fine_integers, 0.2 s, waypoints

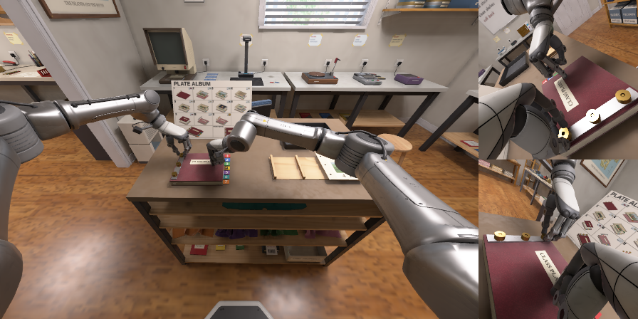R 636 111 43, 0 18 -98, 77 63 12, 0, tips 22 48 87, 18 53 135, 7 47 80, -11 44 72. L 696 261 53, 0 1 -100, -2 100 1, 10, tips 16 -34 135, 26 -63 136, 7 -58 135, -11 -43 65. Base. Head 0 42. Camera 139 2 517, 74 0 -67, 0 -100 0
63587,11134,4298,-12921,-27694,-2583,0,2244,4751,8699,1836,5287,13483,683,4695,8043,-1068,4359,7158,69629,26145,5335,371,-31378,-213,1044,1575,-3395,13493,2618,-6299,13561,682,-5820,13486,-1057,-4329,6542,0,0,0,8,7318

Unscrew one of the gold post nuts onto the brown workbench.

63694,11030,3442,-12966,-27675,-2444,0,2206,4751,8736,1555,6688,13753,629,4685,7980,-1074,4347,7161,69353,26054,5307,5823,-30887,-45,0,1755,-4867,13081,2484,-5668,13349,601,-5504,13286,-1058,-4431,6327,-9,2,7,35,7329
